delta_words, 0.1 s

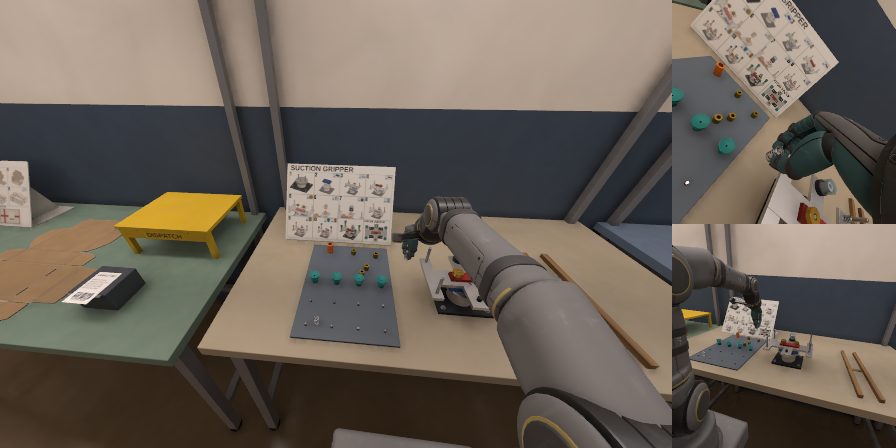R 191 399 442, -1 100 0, 8 0 100, 3, tips 13 31 103, 20 50 105, 5 44 104. Base. Camera 563, 0 57 82, 100 0 0

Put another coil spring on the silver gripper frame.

R right 54 up 19 near 44 tipaway 0 close 3t501509497i499490497m500499499 B500500500
